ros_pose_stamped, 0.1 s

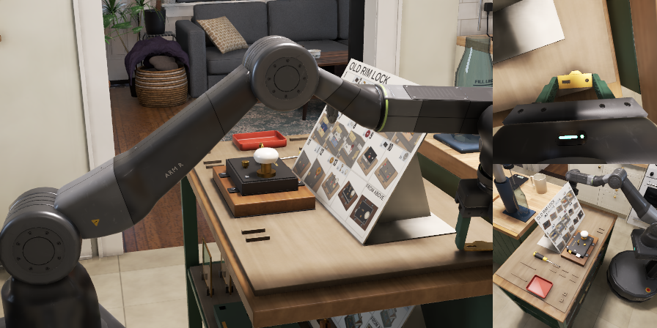R 720 -319 36, 17 25 -95, 82 -57 0, 67. Base. Camera -243 -947 542, 56 77 -31, 80 -60 -2
pose: {position: {x: 0.7195, y: -0.3187, z: 0.0360}, orientation: {x: -0.874, y: -0.460, z: -0.137, w: 0.073}}
gripper: {position: 0.0670}
base: {forward: 0.0000, left: 0.0000, turn_left: 0.000}

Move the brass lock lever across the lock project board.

pose: {position: {x: 0.7013, y: -0.3154, z: 0.0638}, orientation: {x: -0.876, y: -0.456, z: -0.137, w: 0.073}}
gripper: {position: 0.0604}
base: {forward: -0.0002, left: 0.0001, turn_left: 0.000}
